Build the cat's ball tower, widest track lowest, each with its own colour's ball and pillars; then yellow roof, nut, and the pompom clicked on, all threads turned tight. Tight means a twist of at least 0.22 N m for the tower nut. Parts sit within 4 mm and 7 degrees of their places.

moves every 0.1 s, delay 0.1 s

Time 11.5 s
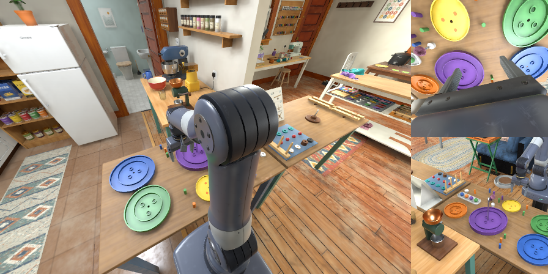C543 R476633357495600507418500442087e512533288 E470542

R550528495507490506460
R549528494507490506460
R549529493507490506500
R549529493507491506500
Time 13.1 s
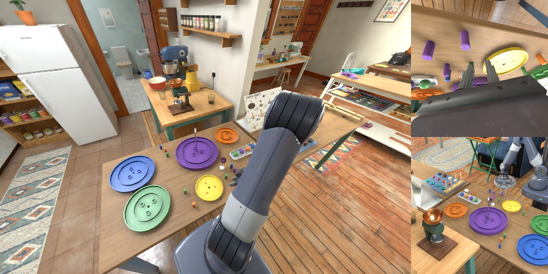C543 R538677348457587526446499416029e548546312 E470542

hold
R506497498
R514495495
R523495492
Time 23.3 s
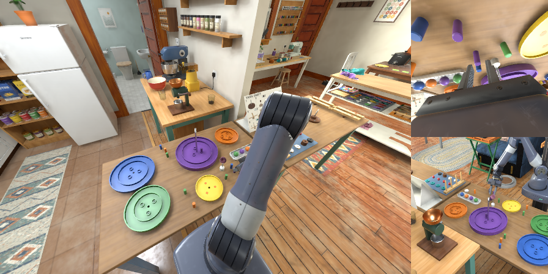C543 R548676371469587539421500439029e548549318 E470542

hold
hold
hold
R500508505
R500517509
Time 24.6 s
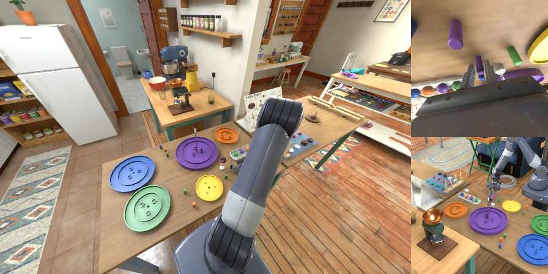C543 R547684374469587539421500439019e550555326 E470542

R500500500
hold
hold
R500490500
R499479501500501500500
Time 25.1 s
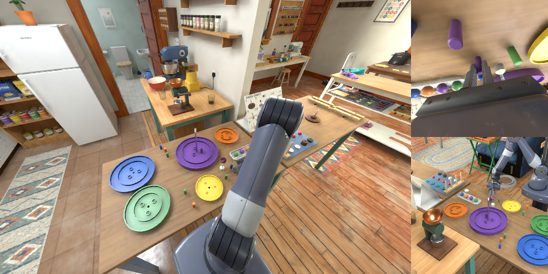C543 R547684374469587539421500439014e550555326 E470542

R496466507499504499500
R492458515498507498500
R484458522497512498500
R477463527496517498500
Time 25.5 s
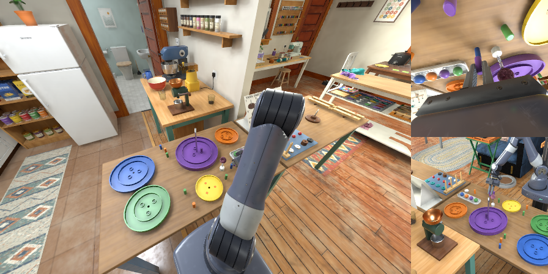C543 R544669379474588540416500445014e542547318 E470542

R469472528496520498500
R464481526497520499500
R461488523499520500500
R461494520500520500500
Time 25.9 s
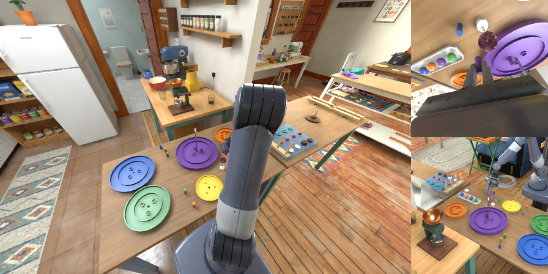C543 R530658390488591540405500470014e529541313 E470542

R459499518500520500500
R457503515500519501500
R458506513501518501500
R458510511502518500500
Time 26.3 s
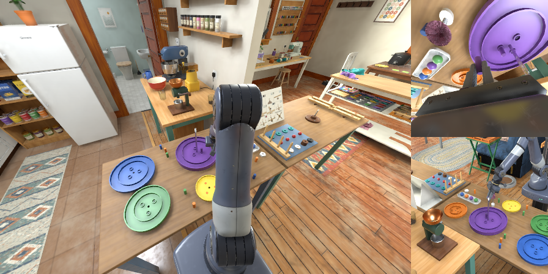C543 R512658398499591542400500498014e518542316 E470542

R456514510503518500500
R454517510504518500500
R456521509504517500500
R460524508504516499500
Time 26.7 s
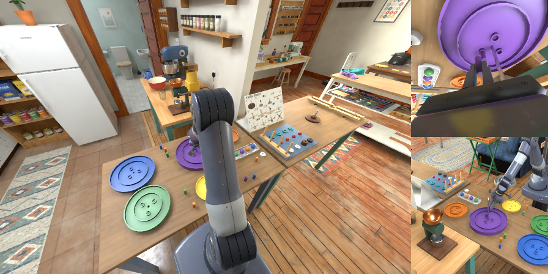C543 R493665402512589545403500524014e505548323 E470542

R473523507503511499500
R486519505502506500500
R496510503
R500503500
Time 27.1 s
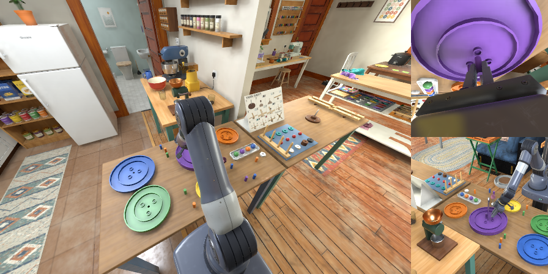C543 R483674405519587546407500537014e494557330 E470542

hold
hold
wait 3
R502499499
hold
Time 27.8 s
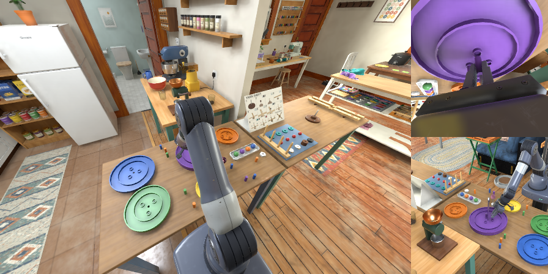C543 R483674405519587546407500537014e493558331 E470542

hold
hold
R499501499
R497503499
R498505499
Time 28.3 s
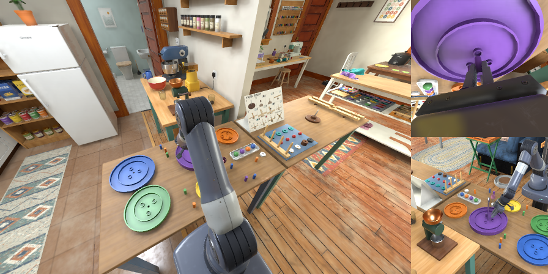C543 R483675405519587546407500537014e493558331 E470542

R500506500
R501507500
R501506500
R500505499
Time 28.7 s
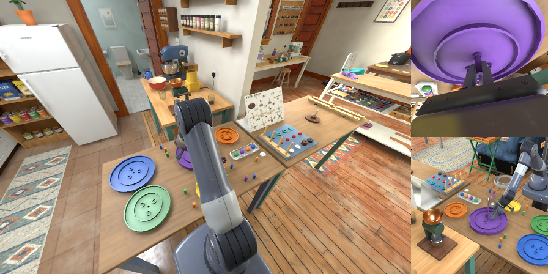C543 R482677405519587546407500537014e492559332 E470542

R500503499
hold
hold
hold
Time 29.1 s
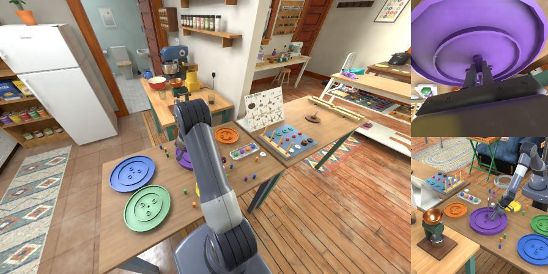C543 R482679405519587546407500537014e492560333 E470542

R501500499500501500512
hold
hold
hold
hold
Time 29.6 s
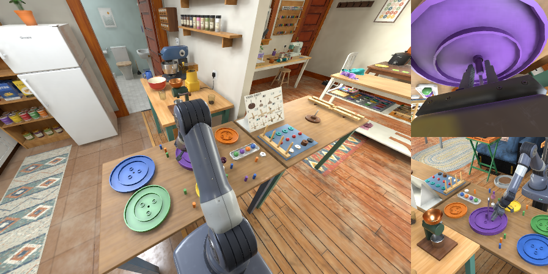C543 R482679405519587546408500538026e492560333 E470542

hold
R499490496
R498482493
R499481490
R502485488500501500500
R512490480500504500500
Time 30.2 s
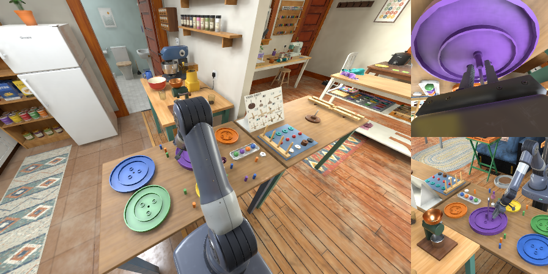C543 R481674403519587546408500538026e493557329 E470542

R523496471499508500503
R535500464499512501500
R543502460499514501500
R549502459499515500500
